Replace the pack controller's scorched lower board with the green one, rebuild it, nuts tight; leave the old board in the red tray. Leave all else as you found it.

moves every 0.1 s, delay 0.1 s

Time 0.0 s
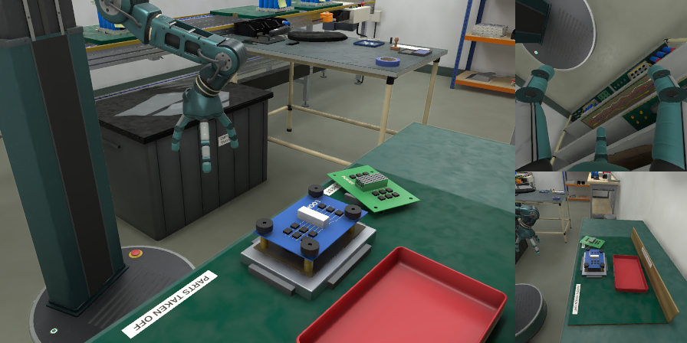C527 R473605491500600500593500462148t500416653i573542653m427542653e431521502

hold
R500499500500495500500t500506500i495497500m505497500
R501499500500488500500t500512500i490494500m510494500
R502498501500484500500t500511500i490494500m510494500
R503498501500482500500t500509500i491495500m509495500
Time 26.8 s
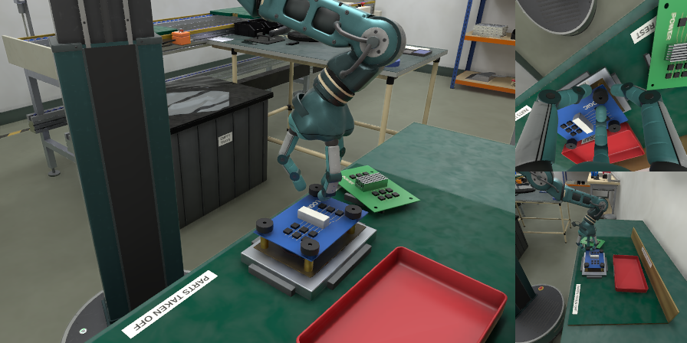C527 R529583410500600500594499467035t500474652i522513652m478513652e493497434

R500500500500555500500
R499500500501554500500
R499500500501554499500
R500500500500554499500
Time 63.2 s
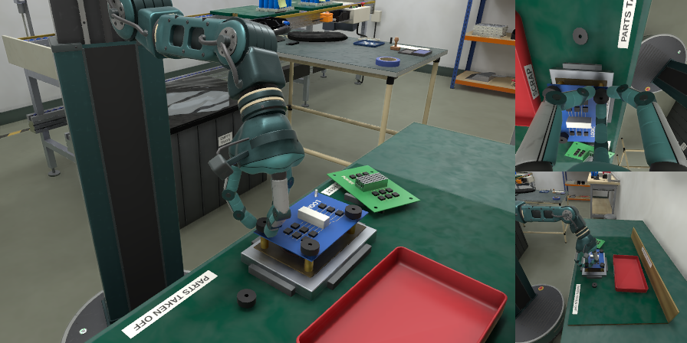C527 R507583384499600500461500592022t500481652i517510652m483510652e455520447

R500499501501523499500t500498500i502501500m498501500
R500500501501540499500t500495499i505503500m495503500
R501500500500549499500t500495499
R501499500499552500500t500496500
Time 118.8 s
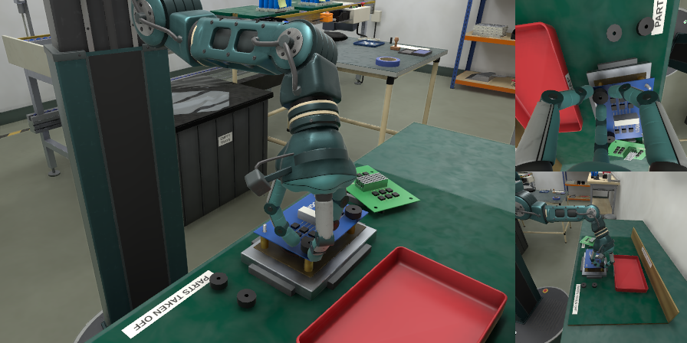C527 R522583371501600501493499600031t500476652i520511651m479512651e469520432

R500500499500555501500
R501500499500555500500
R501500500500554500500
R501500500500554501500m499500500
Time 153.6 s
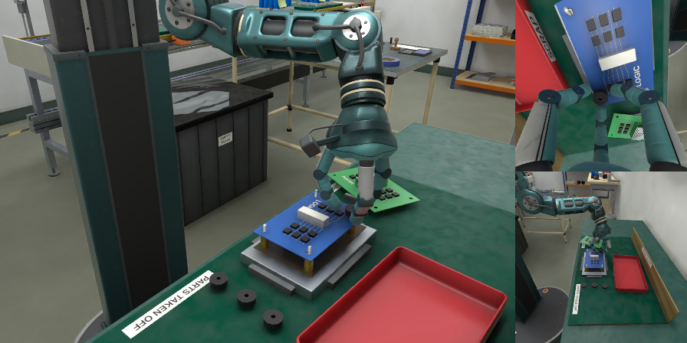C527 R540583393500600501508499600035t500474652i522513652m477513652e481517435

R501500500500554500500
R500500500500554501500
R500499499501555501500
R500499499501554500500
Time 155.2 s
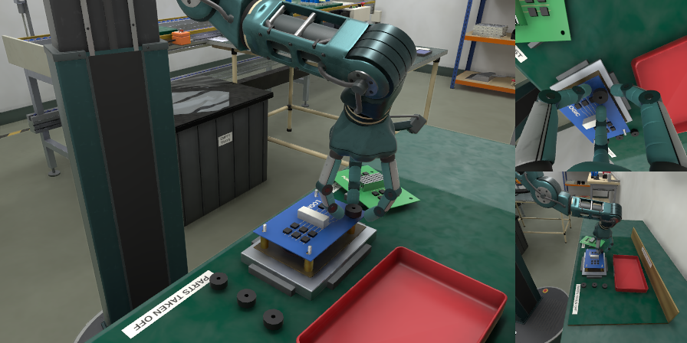C527 R541583393500600500475500403035t500474652i522513652m477513653e487509417

R499500500500554500500
R500500501500554499500
R500500501500554500500
R499500501500553500500t500505500i496498500m505497500
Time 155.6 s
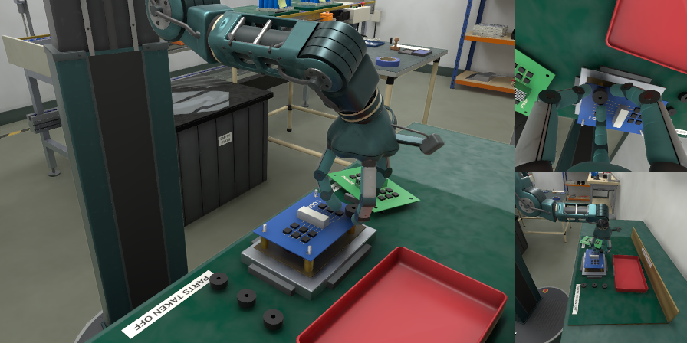C527 R541583393500600500412500453035t500474652i522513652m477513653e475517427

R500501501499550500500
R501500500499542500500t500505500i496497500
R501500500500523499500i498499500
R500500500500507499500t500504499i495497498m505497498
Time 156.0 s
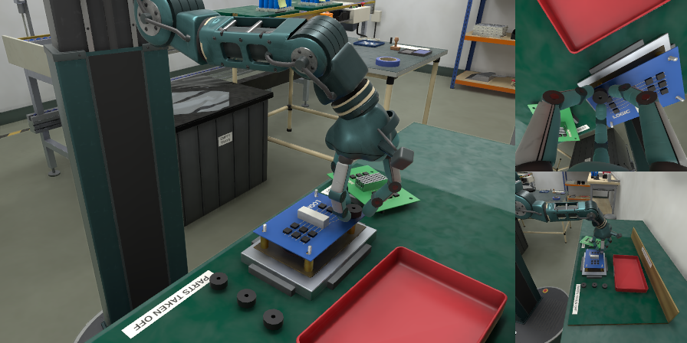C527 R540583393499600500402499518028t500478652i519511653m481511653e470520435

Rt500507497i490494495m510494495
Rt500502500i498499500m501500500
R500500500500494500500t500503499i497498499m504498498
R500500501500476501500t500506498i493496497m509495496
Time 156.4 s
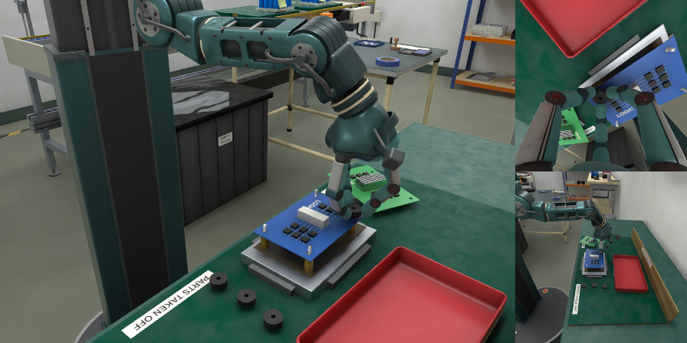C527 R541583393501600500405501531021t500481652i516509651m484509652e469520435

R499501501500459501500t500507497i491495496
R500501500501451500500t500508497i490495496m510494496
R500500500501447500500t500509496i489494495m510494495
R499500500500445500500t500510496i488493494m512493494
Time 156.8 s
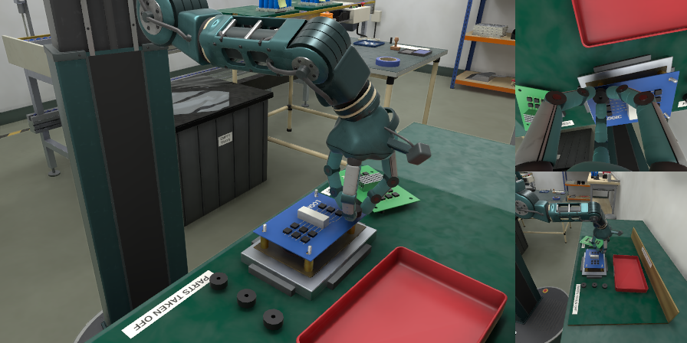C527 R541583393500600500402500479020t500481652i516509652m484509652e472519430

R499500500500445500500t500510495i488493493
R500500500500445500500
R500500500500445500500
R499500500500445500500i488493494
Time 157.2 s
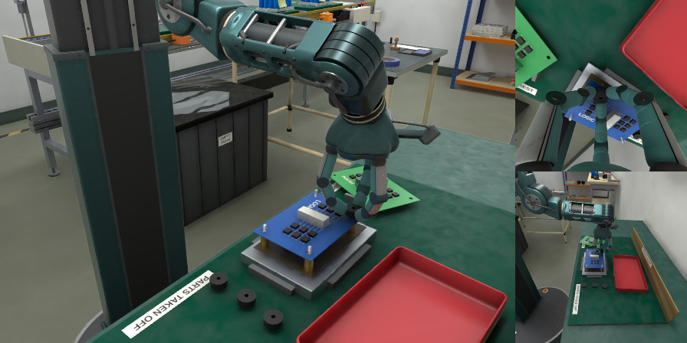C527 R541583393500600499450500413019t500482652i515509652m485509652e483512420

R499500500500445501500
R499500500500446501500
R499500500500446501500
R499500500500445500500
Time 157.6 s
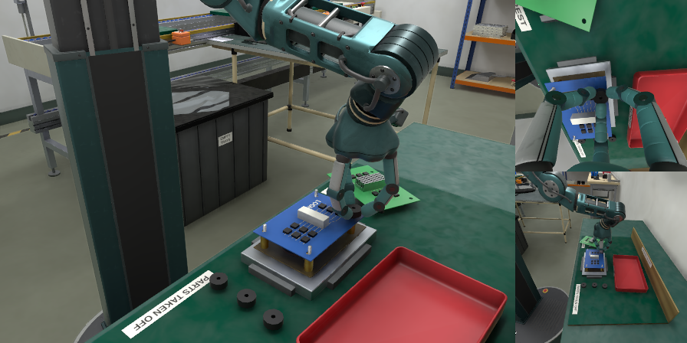C527 R541583393501600500531499405019t500482652i516509652m485509652e496502413

R499500500500445500500
R499500500500445501500
R499500500500445501500
R499500500500446500500
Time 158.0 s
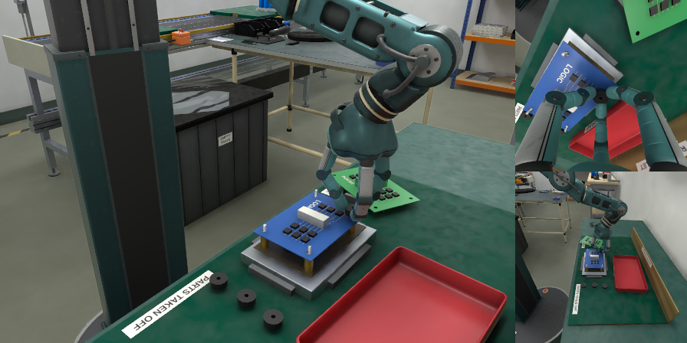C527 R541583393501600500591500459019t500482651i516509652m485509652e506495415

R499500500499446500500
R500500500499445500500
R500500499499445500500
R500500499500445500500
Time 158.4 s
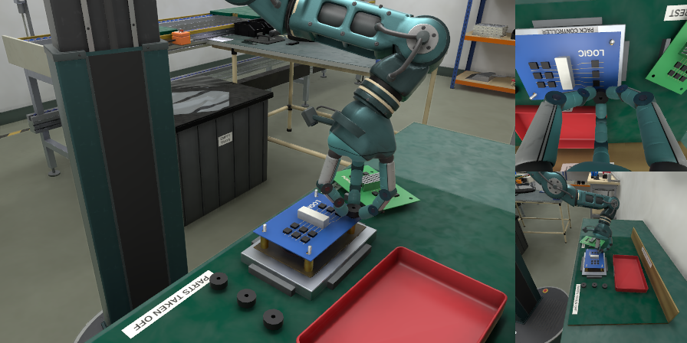C527 R541583393500600500592500540019t500482651i515509652m485509652e500504426

R500500500500446500500
R500501500499446499500
R500501500500445499500
R500500500500445500500
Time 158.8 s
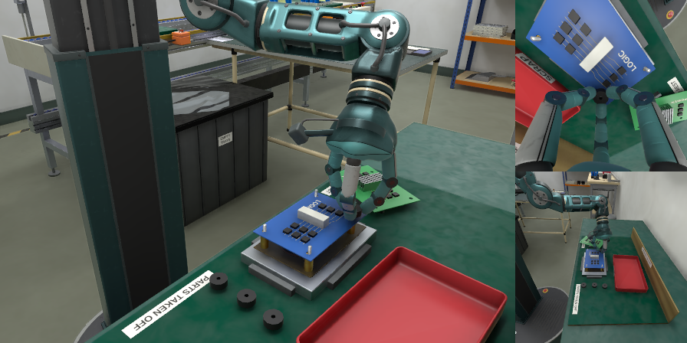C527 R541583393500600501542499591019t500482651i515509652m485509652e486514434

R500501500500446500500t500508497i490494495m510494495
R500501500500448499500t500503499i496498498m504498498
R500500500500451499500t500499500i501500500m499500500
R500500500499466499500t500499500
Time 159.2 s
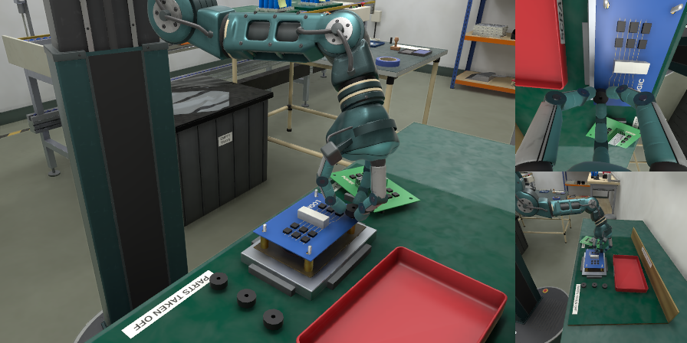C527 R541583393500600501453499588020t500481652i516509652m484509652e473519437

Rt500498500i501501500m499501500
R500501500500511500500t500498500i502501500m498501500
R500501500501533500500t500495500i505503500m495503500
R500501500500546500500m495503500
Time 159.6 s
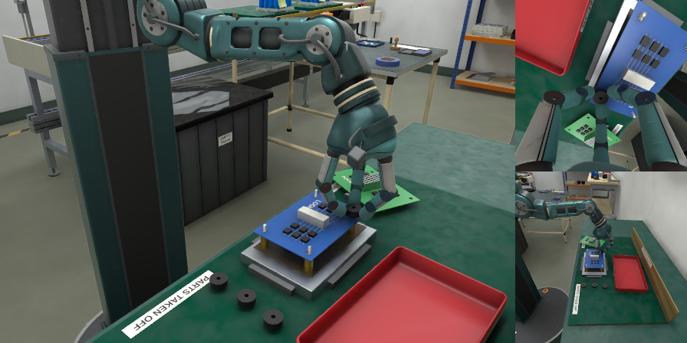C527 R541583393500600500431500572024t500479652i517510652m483510652e471520437

R500500500500551501500t500496500
R501500500500553501500i502501500
R501499500500555500500
R501499500500555500500
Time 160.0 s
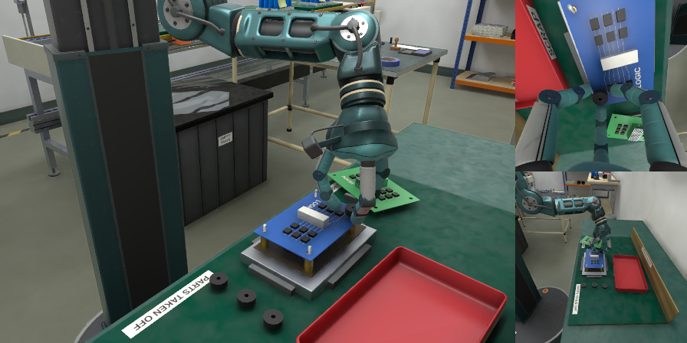C527 R540583393500600501493499600034t500474652i522513652m478513652e480517435

R501500499500555500500
R501500499500555501500
R500500499500554501500
R500499500501554500500
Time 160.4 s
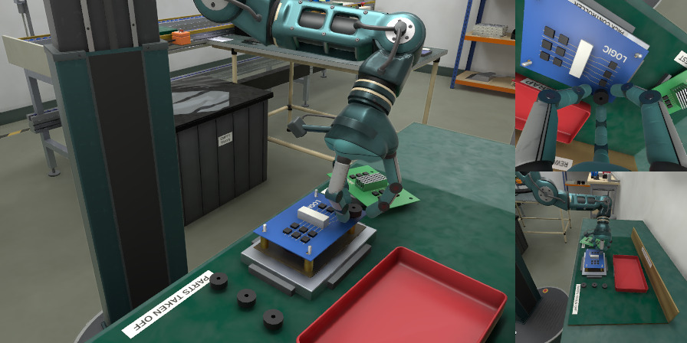C527 R541583393501600500577500564035t500474652i522513652m478513652e495509429

R500499500501554500500
R500499499500554500500
R499500499500555500500
R499500499501554500500
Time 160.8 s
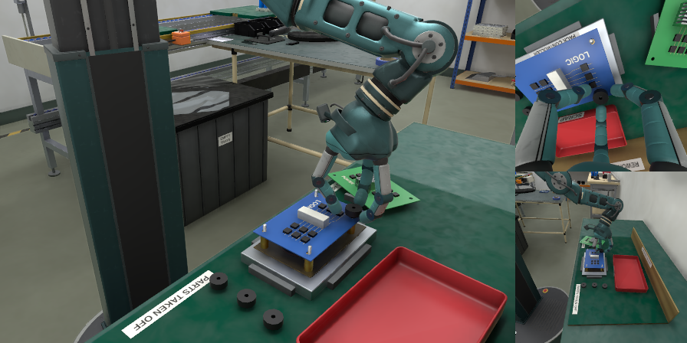C527 R541583393501600500599499488035t500474652i522513652m478513652e505498419

R500499499501554500500
R500500500500554500500
R499500500500555500500
R499500500500555500500
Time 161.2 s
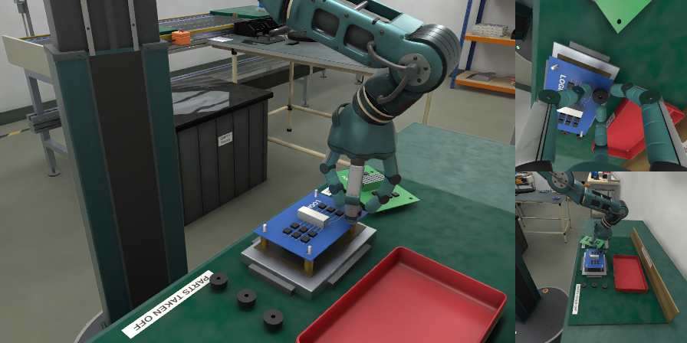C527 R541583393500600500558500418035t500474652i522513652m477513652e502497413

R499500500501554500500
R499500500501554499500
R499500500500554499500
R499501501500554500500
